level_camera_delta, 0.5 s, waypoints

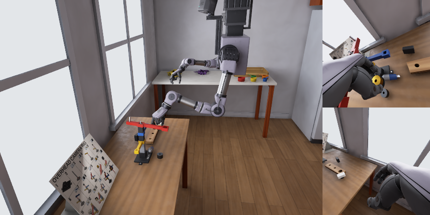R 114 598 2070, -1 88 -47, -100 0 2, 48, tips 15 16 124, 23 78 126, 5 79 125, -11 40 66, -27 38 59. L -47 695 1367, 5 100 -3, 96 -4 27, 22, tips 15 -30 124, 22 -66 125, 5 -68 125, -12 -43 56, -28 -40 51. Base. Camera 897, -2 38 92, 100 5 0

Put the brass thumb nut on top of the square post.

R500500500500500500501t500500500i501500500r500500499l500500500 L421398454498449505485t502477492i499512496m500512495r500501500l500501500 B500500500
